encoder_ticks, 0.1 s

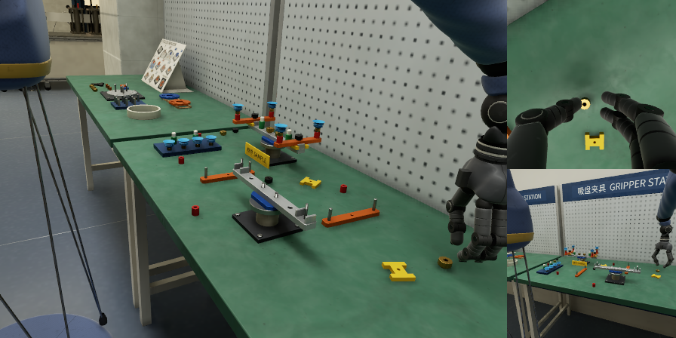R joints 92 53 -124 61 -61 15 -140, 827 -713 64, 0 -1 -100, -47 -88 0, 32, tips 0 -28 176, 15 26 178, -15 26 178. Torso joints 835. Base. Camera 152 -1046 446, 46 80 -38, 88 -48 6
3095,2653,635,2745,1355,2222,457,32,0,-28,176,15,26,178,-15,26,178,835,0,0,2048

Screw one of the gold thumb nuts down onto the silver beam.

3095,2657,637,2757,1356,2215,464,32,0,-28,176,15,26,178,-15,27,178,835,0,0,2048
